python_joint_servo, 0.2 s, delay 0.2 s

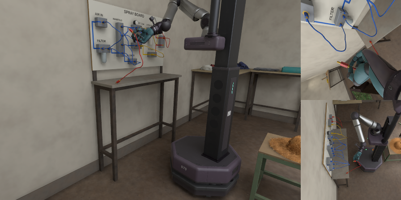R joints -3 57 63 127 11 -45 76, 309 474 1110, -4 100 5, 66 7 -75, 0, tips 17 36 107, 19 52 108, 7 45 65, -10 42 58, -22 41 53. Torso joints 790. Base. Camera -649 1198 996, 71 -66 -25, -68 -74 2
arm.servo_j([-0.055, 0.993, 1.106, 2.222, 0.200, -0.782, 1.319])
arm.gripper.move(0.000)
arm.move_thumb(0.017, 0.036, 0.107)
arm.move_index(0.019, 0.052, 0.108)
arm.move_middle(0.007, 0.045, 0.065)
arm.move_ring(-0.010, 0.042, 0.058)
arm.move_little(-0.022, 0.041, 0.053)
torso.move(0.790)
base.move(0.000, 0.000, 0.000)

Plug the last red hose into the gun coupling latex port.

arm.servo_j([0.326, 0.797, 1.457, 2.291, 0.437, -0.448, 1.495])
arm.move_thumb(0.018, 0.042, 0.105)
arm.move_index(0.020, 0.047, 0.105)
arm.move_little(-0.021, 0.041, 0.053)
